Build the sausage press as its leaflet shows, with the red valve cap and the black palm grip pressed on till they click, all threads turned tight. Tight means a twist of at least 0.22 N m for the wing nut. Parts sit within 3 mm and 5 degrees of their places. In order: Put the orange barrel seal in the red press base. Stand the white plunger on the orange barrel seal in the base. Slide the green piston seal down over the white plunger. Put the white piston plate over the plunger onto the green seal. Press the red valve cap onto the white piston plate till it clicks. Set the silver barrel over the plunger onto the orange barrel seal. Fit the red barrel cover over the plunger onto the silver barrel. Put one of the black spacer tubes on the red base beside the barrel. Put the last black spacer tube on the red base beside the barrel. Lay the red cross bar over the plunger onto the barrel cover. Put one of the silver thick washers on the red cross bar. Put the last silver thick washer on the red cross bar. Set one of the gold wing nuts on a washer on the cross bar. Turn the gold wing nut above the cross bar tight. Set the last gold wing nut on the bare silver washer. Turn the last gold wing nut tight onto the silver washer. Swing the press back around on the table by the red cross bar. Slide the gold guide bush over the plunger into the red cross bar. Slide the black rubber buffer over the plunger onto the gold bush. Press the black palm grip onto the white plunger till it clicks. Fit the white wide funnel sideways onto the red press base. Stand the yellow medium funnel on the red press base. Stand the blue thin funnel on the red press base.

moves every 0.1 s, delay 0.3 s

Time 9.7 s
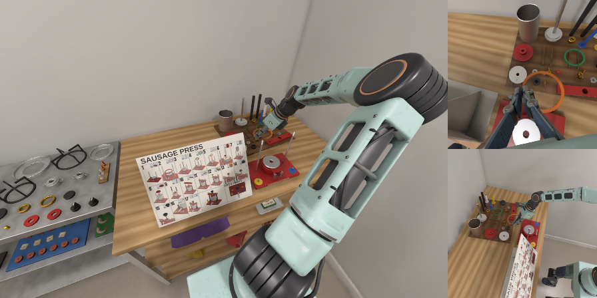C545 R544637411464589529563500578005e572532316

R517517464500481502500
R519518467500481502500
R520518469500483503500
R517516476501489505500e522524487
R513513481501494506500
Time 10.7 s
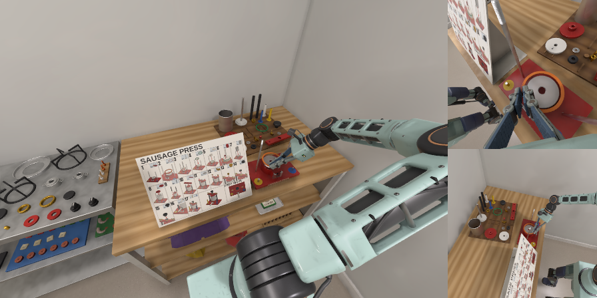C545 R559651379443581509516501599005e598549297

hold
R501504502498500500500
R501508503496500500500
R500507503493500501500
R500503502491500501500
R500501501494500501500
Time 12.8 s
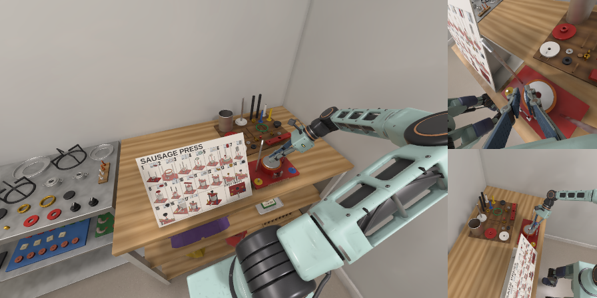C545 R557642385440580508527511596014e594546301

R486480548504519502500
R485483550504519502500
R486486552504519502500
R486489553505519502500
R487491553506519502500
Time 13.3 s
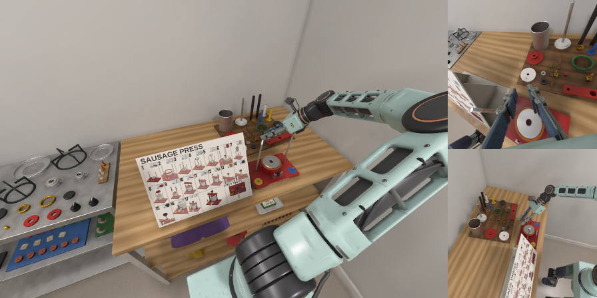C545 R550627407443575533558509581028e588539303

R488493553505518501500
R488495554505519501500
R488496555505519500500
R488496554505519499500
R488496554504519499500
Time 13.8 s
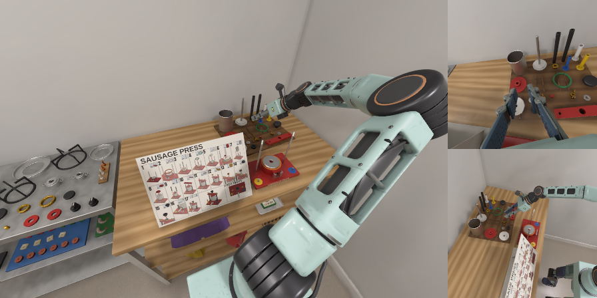C545 R542621435455570556582507558028e578537316

R488496554504520499500
R488497554504520498500
R489497553505519498500
R489498552506517498500
R490499544506514498500
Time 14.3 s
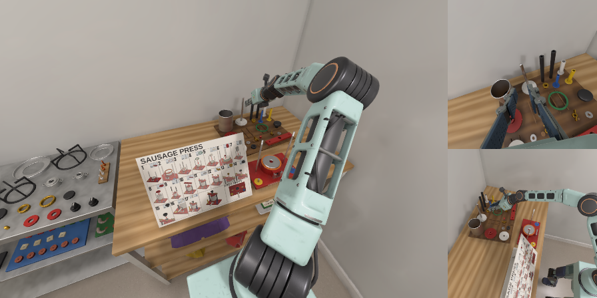C545 R536619464478566572596504526028e555538333

R491500534505510498500
R494500520504506498500
R499501507
R501501501
hold
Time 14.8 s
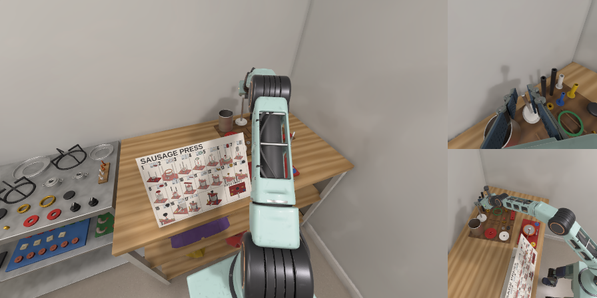C545 R530618489500560580600501500028e527550348

hold
hold
hold
R501501500
hold
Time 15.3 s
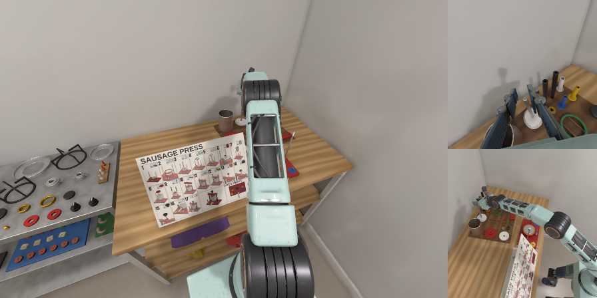C545 R529618491502558581600500497028e524552350

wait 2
R500507500
R500515500501500501500
R501521500
R501520500500500500500
R499515500
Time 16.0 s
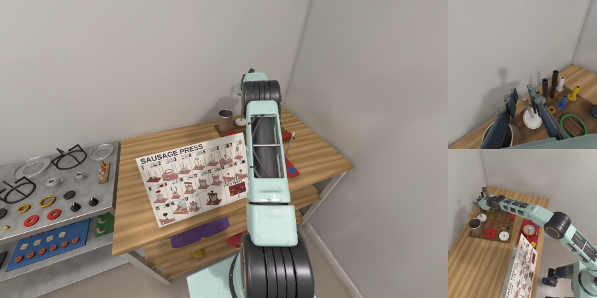C545 R530620491502558582600500497028e524553350

R499509500
R500505499
R500503500
R500501500
hold
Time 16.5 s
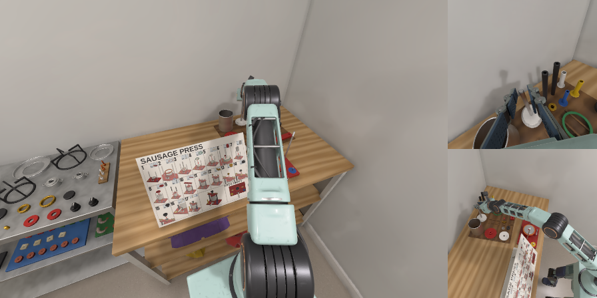C545 R530628491502558582600500497028e525557351

R500499500500500500472
hold
hold
hold
hold
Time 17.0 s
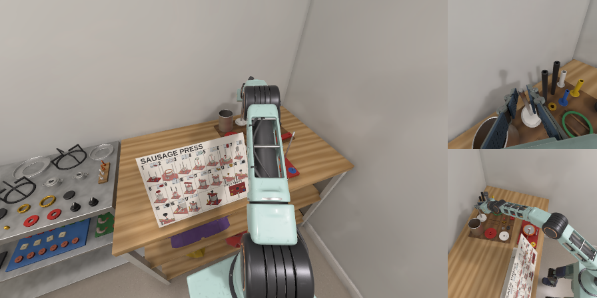C545 R530629491502558582600500497021e525557351

hold
hold
hold
R501489498499499500500
R503477496498498500500
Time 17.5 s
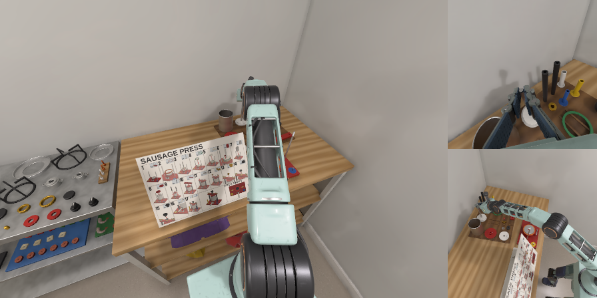C545 R530629491502558582600501497011e525557351

R507463490496495500500
R510457484493491500500
R514459477492487500500
R517465471493484499500
R518473466495483499500
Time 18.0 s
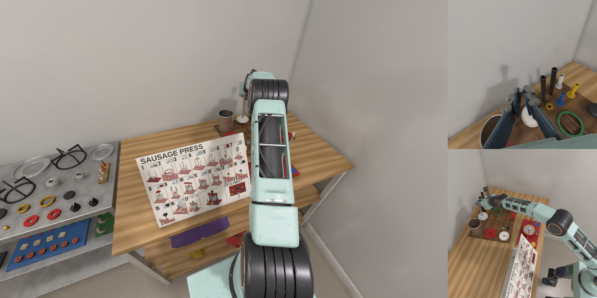C545 R531621489499561579600500501011e528552349

R518477464496482499500
R518483462496482499500
R519487460497482499500
R518491459499481500500
R518494457500481501500
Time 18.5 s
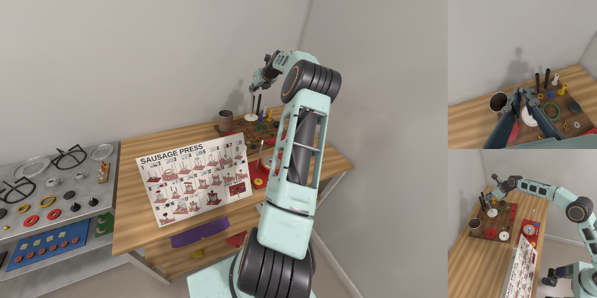C545 R540603471478570567595500531011e546540339

R518497455501481501500
R516500453501481502500
R515502453502482503500
R514504453502482503500
R513505454502482503500
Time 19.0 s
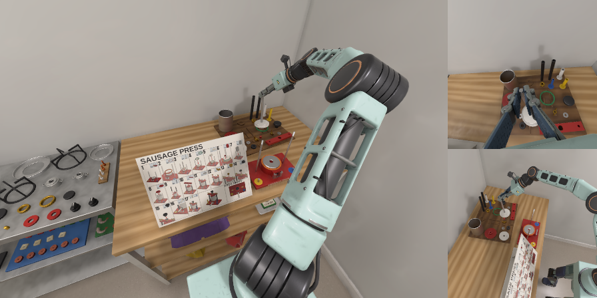C545 R550599449457570556579500561011e564534325

R512506453502481503500
R510508454502482504500
R509509453501482504500
R506509454501482504500
R505511454501481503500
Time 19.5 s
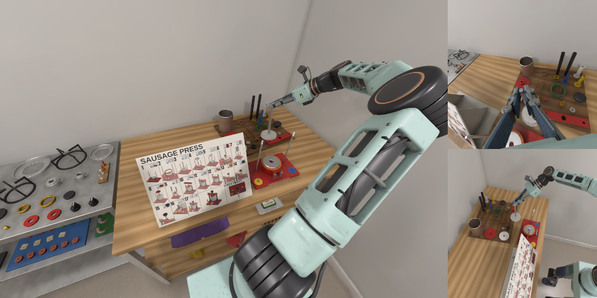C545 R558601424437565542555500583011e579535312

R503512455501482504500
R502512458501484504500
R501510465501487504500
R500507476500491503500
R499504488
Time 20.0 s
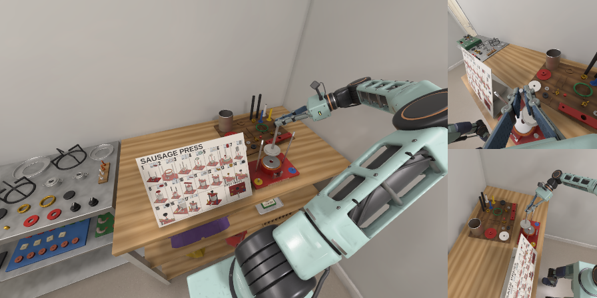C545 R561607399422560521526501596011e588540305

hold
hold
hold
R499503500500500499500
R499507499500500498500
R500508500
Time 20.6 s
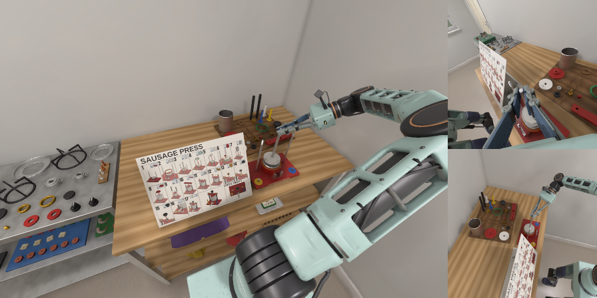C545 R561610391419557513516501599011e591543303

R500507500
R500507500
R500506500
R500503500
hold
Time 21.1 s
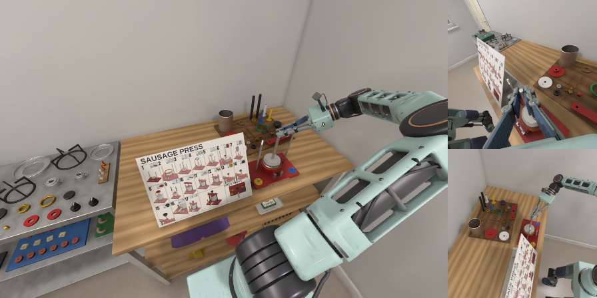C545 R561613391420558513516501599011e591543303

hold
R500501500500500500510
hold
hold
hold
R500493500
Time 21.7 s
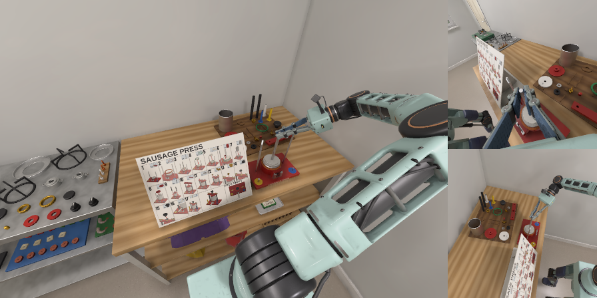C545 R561614391420558513516501599011e592544303

R500482501500501500500
R500471506500504499500
R501462514500508498500
R502462524499512498500
R501470534499516498500
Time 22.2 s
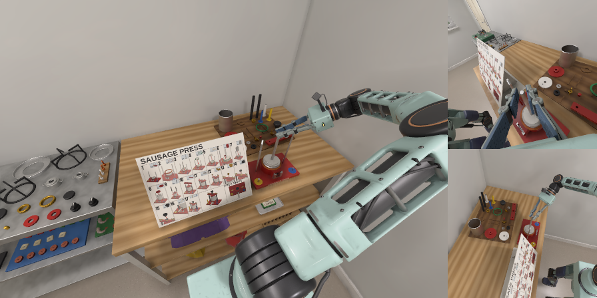C545 R561611391420558513517501599021e591542303

R500481543500517499500
R499489550500516500500
R496499553500515500503
R494509552501516500500
R493515549501518500500
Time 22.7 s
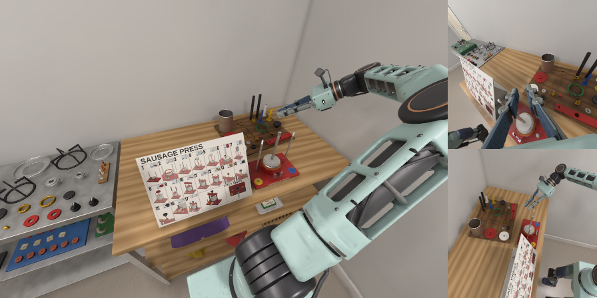C545 R562594406427561530539501592021e584534303

R492521546500519499500
R491526543500519499500
R490528539500520499500
R491529536500520499500
R493530533499519498500
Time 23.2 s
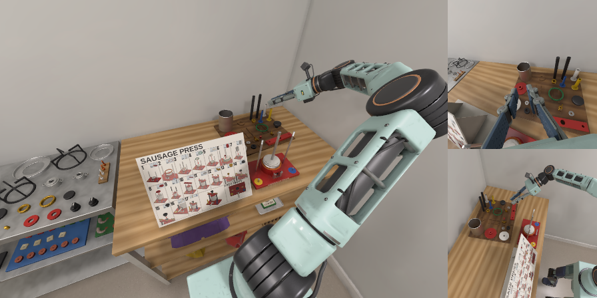C545 R558598430437562548562502579024e579537315

R494532531499519498500
R494533529499519498500
R496534527498519498500
R498536524497519498500
R500538522496519498500
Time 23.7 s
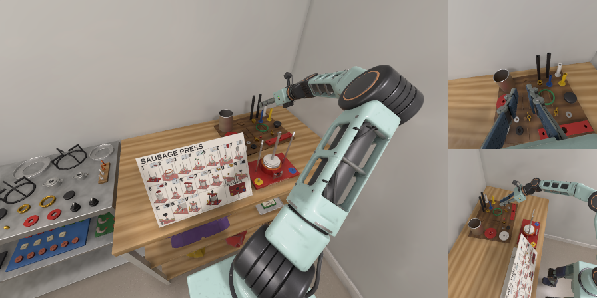C545 R553614452461564566587501550024e571539324

R501541520496518499500
R502543520497518499500
R503549520498518499500
R502550520498517499500
R503549517498516499500
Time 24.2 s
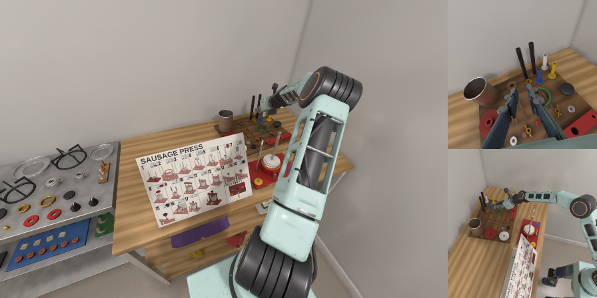C545 R552634465486568571598502518024e555544338

R503541514499513499500
R502531510500509499500
R502519505500505499500
hold
R501502500500501499500
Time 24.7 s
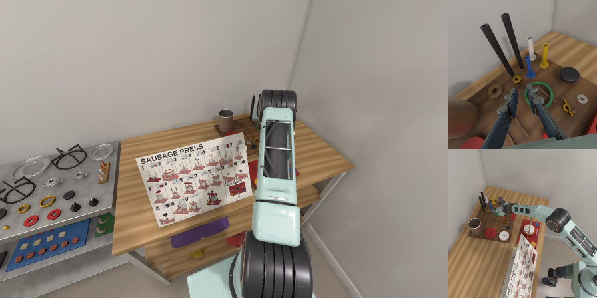C545 R553656474505571570600501491024e535562352

hold
hold
hold
R500506499
R498512500
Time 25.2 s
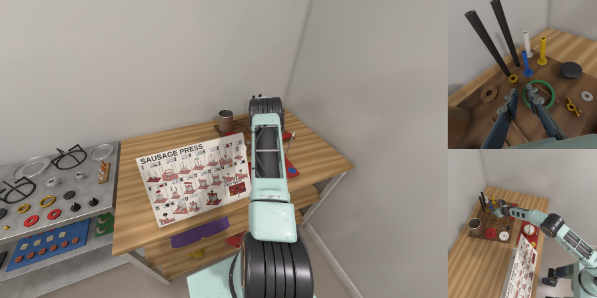C545 R554663477511571569599500484024e530567355

R499512500
R499508500
R500504500
R500503500
hold
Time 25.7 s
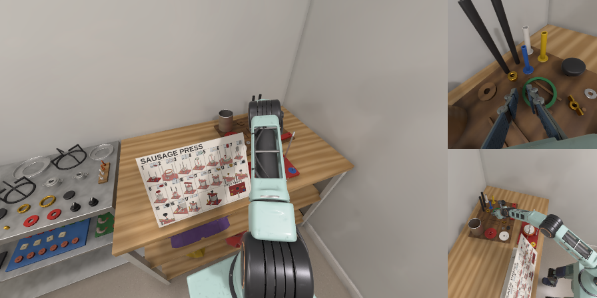C545 R553666476511571569599500484024e530569355

R500501500
R500501500500500500476
hold
hold
hold
hold
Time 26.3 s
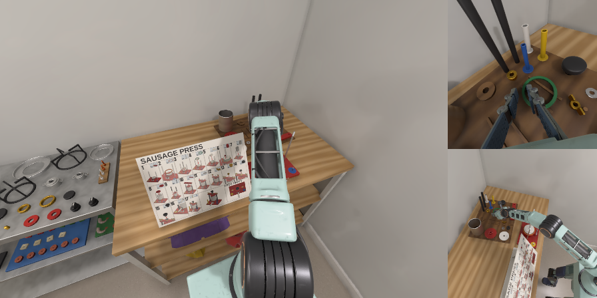C545 R553668477511571570599500484024e531570356

hold
hold
hold
hold
hold
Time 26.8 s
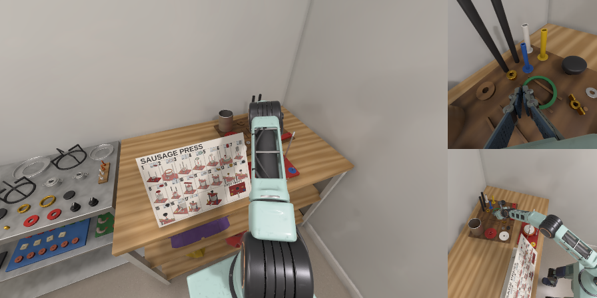C545 R553668476511571570599500484005e531570355

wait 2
R500488500
R501475500499499500500
R504461500498497501500
R508455499496494501500
R512454495494490500500
R513454489493486500500
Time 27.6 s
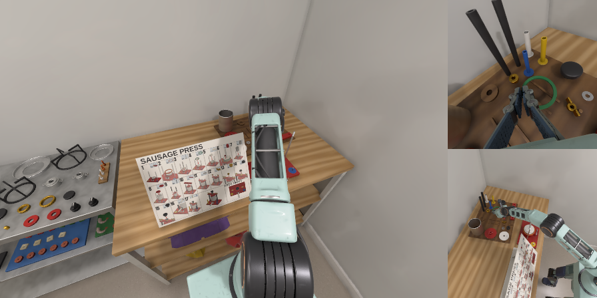C545 R553661476510572569599500486005e530567355

R508458478494483500500
R502462468496483500500
R496466461497483501500
R493469457497483501500
R493471455497484500500
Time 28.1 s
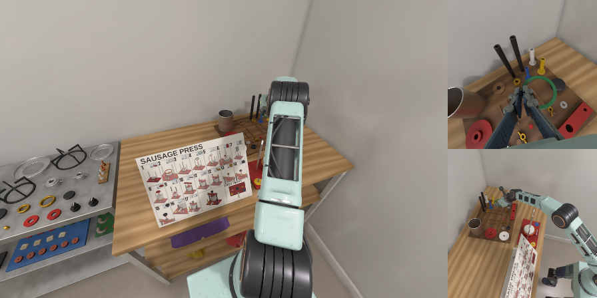C545 R558637469495578562600500509005e540553348

R493472455498484500500
R494474455498483500500
R496475453499483500500e509474468
R496476453499484501500
R496475452499483501500
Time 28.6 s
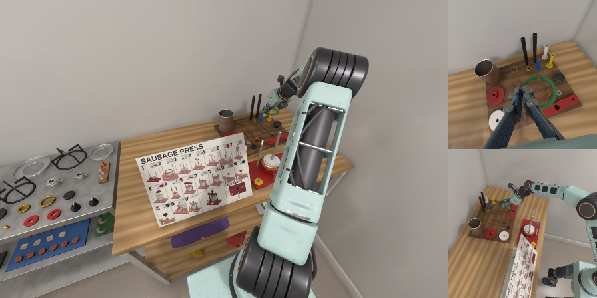C545 R556622449479580557594500534005e550532331

R498477453499483500500
R499478452500483501500
R500480451500482501500
R502483451500482502500
R504488451500482502500
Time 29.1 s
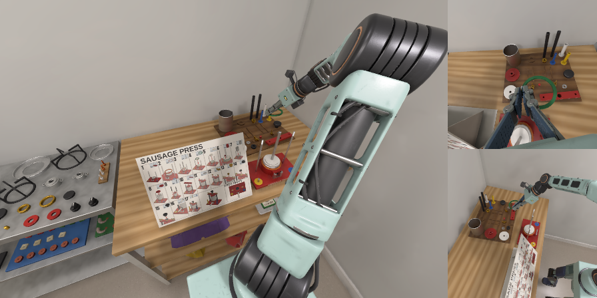C545 R554607421462580547577500564005e554519313

R505492452501481503500
R508499453501481504500
R510508456501482505500
R510524464501483505500
R508538473501485504500
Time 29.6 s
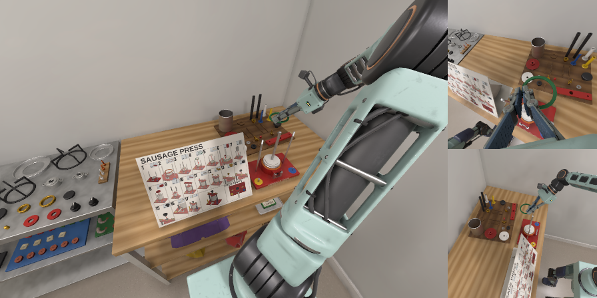C545 R556599397448578535555500583005e556513300

R505548484501487504500
R502552492501490502500
R501553498500493501500
R500553501500494501500
R499551503500495500500
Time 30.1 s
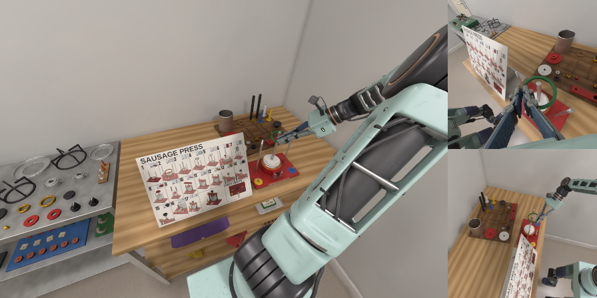C545 R560616380432571518527500596005e568519301

R499546504500496500500
R499534504501497499500
R499524503
R500512502
R500504500500500500500
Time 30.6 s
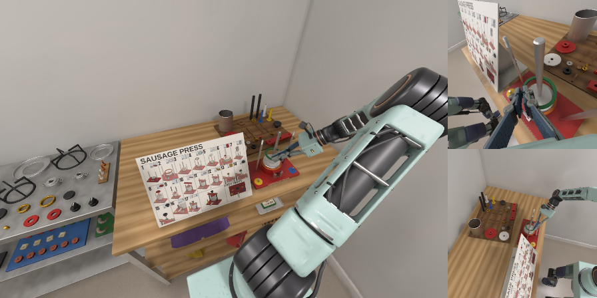C545 R560643381430570511516501599005e580535312

hold
hold
R500504501499500500500
R501508501498500501500
R501508501496500501500
R500505500495500501500
